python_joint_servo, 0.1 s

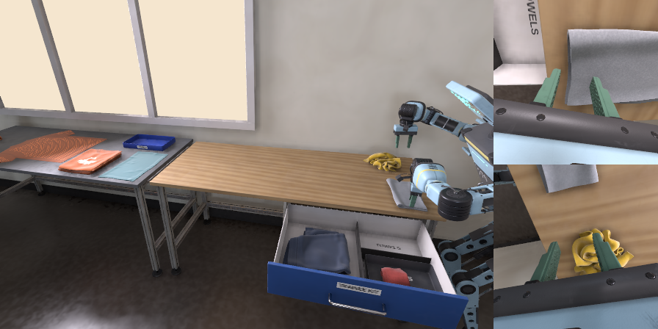R joints 127 59 -76 117 105 -108 -31, 427 -285 388, -6 -1 -100, 100 3 -6, 50. L joints 112 27 -88 116 83 -86 79, 412 51 224, -2 -10 -100, -17 -98 10, 45. Torso joints 359. Base. Camera 848 1417 1031, 26 -86 -44, -96 -28 -3
right.servo_j([2.225, 1.029, -1.325, 2.035, 1.841, -1.889, -0.541])
right.gripper.move(0.050)
left.servo_j([1.949, 0.473, -1.534, 2.025, 1.455, -1.505, 1.377])
left.gripper.move(0.045)
torso.move(0.359)
base.move(0.000, 0.000, 0.000)

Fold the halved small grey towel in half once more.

left.servo_j([1.914, 0.474, -1.548, 2.026, 1.404, -1.482, 1.482])
